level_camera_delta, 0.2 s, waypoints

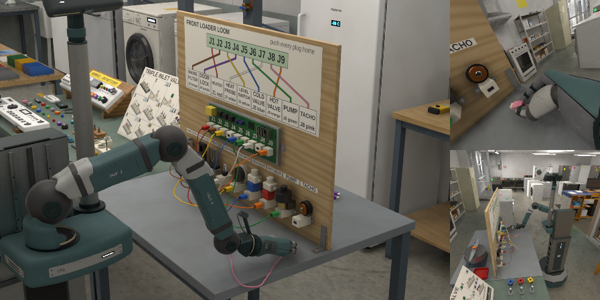R 192 971 1886, 43 42 80, 88 -1 -47, 5, tips 15 31 124, 16 58 126, 6 44 67. Base. Camera 995, 0 33 94, 100 1 0

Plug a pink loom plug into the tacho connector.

R481474486501501499495t502517495i503484494m500500497 B500500500
